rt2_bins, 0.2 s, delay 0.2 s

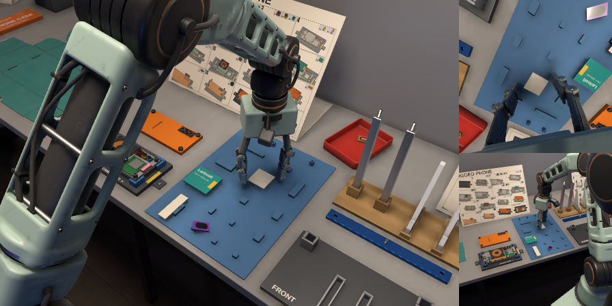R 516 -144 41, 0 0 -100, -49 87 0, 69. Base. Camera -87 -291 671, 68 25 -68, 36 -93 1

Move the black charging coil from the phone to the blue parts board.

0 123 167 138 128 128 104 127 128 128 128
